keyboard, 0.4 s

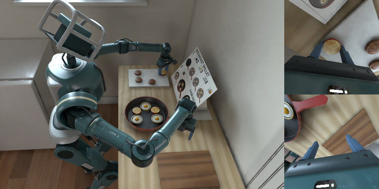R 225 925 661, 1 100 1, 90 0 -44, 90. L 189 1038 1297, -1 100 1, -78 0 -63, 55. Base. Camera 1068, 2 70 71, 100 -3 0

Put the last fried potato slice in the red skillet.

L> r41 x2
